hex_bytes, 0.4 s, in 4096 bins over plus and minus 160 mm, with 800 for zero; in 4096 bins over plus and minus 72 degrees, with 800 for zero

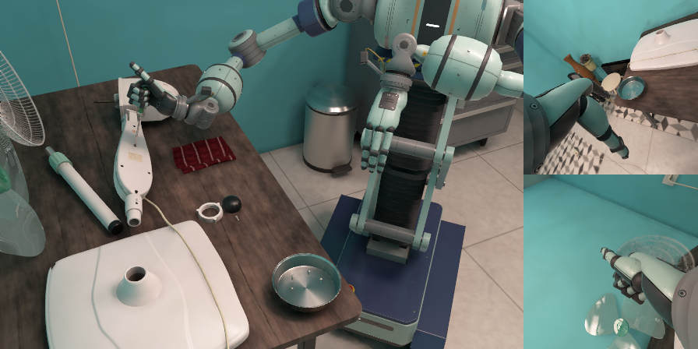R -336 711 1156, -61 -31 -74, -68 -28 68, 0, tips 68 94 80, 22 39 60, 5 38 58, -12 35 51. L 241 729 960, 0 100 0, 37 0 93, 96, tips 15 12 123, 21 -106 124, 4 -106 125, -13 -107 122. Camera 982, 0 64 77, 100 0 0

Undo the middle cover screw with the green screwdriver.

819675796AB683282AFFF800800800800800800800800800800800800800800800800800800000800800800800800800800800800800800800
